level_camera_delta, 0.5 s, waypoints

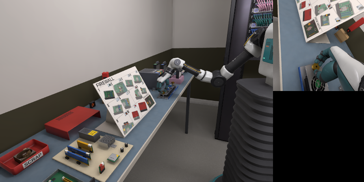R 176 424 1132, 0 100 0, -94 0 -34, 16, tips 12 32 123, 24 64 125, 6 62 125, -10 43 56, -22 42 51. Base. Camera 479, -2 34 94, 100 6 0

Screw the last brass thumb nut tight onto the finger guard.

R500500500500497500487t503502500i499499500m500498499r500500500l501500500 B500500500
